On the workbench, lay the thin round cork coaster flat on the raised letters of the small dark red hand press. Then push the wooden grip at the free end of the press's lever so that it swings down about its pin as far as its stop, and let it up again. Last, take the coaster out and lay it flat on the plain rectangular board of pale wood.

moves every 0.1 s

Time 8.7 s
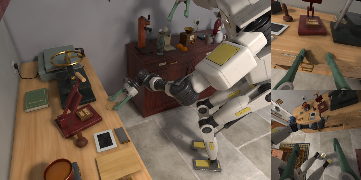C536 R562582542468573439444537574124e592552656 L462691470425557467460500592079e553628418

hold
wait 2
L499493499
L498485498
L495479496
L491476493
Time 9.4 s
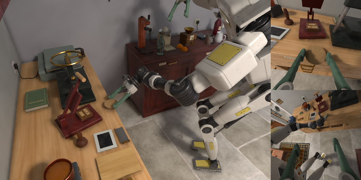C536 R561582542468573439444537574124e592552656 L461685469425557467460500592079e552627416

L483472487500499500500
L475472481
L467480474
L462490470
L460498469e500501502
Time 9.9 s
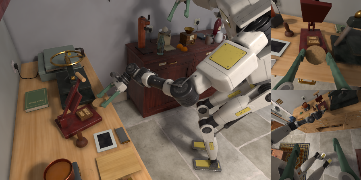C536 R562582542468573440444537574124e592552656 L445674457426558466459500591079e552625413

L462501471
L468501476500500501500
L474500481
L483501487
L489500491500500500500
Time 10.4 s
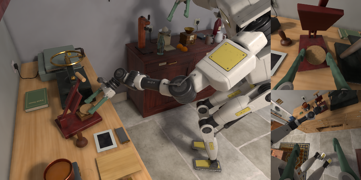C536 R561582542468573440444537574124e592552656 L431675446425557466459500591079e550623416

L492499495
L495499497
L498500499
hold
hold
L497503498500497500500
